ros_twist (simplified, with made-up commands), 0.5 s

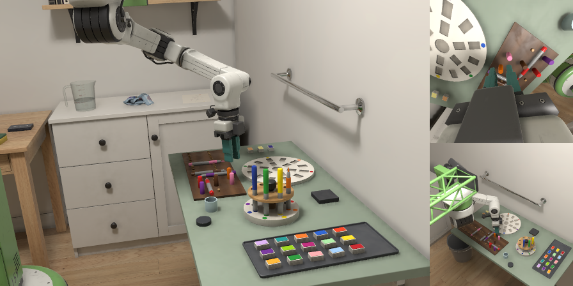R 677 54 851, 4 -5 -100, -78 -63 0, 23. Base. Camera 403 -1222 1334, 16 93 -32, 98 -19 -5

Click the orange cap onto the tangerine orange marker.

twist: {linear: {x: -0.011, y: 0.030, z: -0.039}, angular: {x: 0.06, y: 0.05, z: 0.02}}
gripper: {position: 0.023}
cmd_vel: {linear: {x: 0.000, y: 0.000}, angular: {z: 0.000}}
